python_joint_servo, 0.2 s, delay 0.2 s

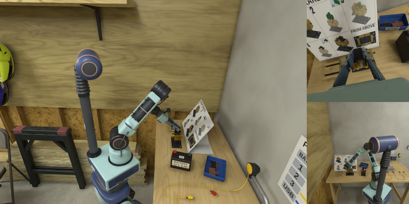R joints 27 41 60 126 80 -75 137, 540 5 999, 56 -51 -65, -68 -74 0, 29. Torso joints 377. Camera -343 -733 1781, 58 68 -44, 76 -64 2
arm.servo_j([0.477, 0.709, 1.054, 2.196, 1.396, -1.303, 2.390])
arm.gripper.move(0.029)
torso.move(0.377)

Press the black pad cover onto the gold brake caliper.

arm.servo_j([0.440, 0.765, 1.002, 2.194, 1.342, -1.310, 2.435])
arm.gripper.move(0.000)
